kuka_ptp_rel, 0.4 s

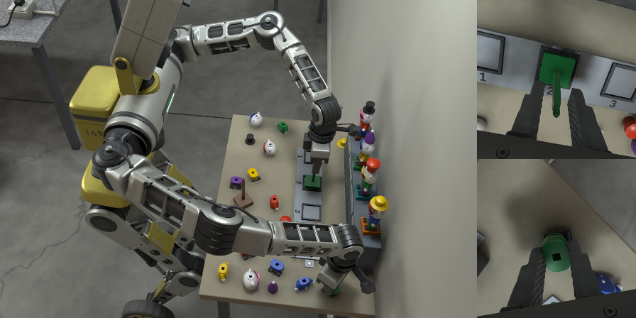R joints 98 31 -124 56 -67 70 -130, 577 -291 28, 0 1 -100, -52 -85 -1, 24. L joints 105 10 -114 73 111 -75 59, 508 34 96, 0 0 -100, 4 -100 0, 26. Torso joints 351. Base. Camera 432 -844 1110, -11 64 -76, 99 17 0

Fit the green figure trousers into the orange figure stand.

R: PTP_REL {A1 2.29, A2 0.96, A3 -0.05, A4 2.70, A5 -0.24, A6 1.10, A7 2.69}
R: GRIP(18.4)
L: PTP_REL {A1 1.79, A2 0.39, A3 1.45, A4 0.07, A5 0.91, A6 -2.33, A7 -0.15}
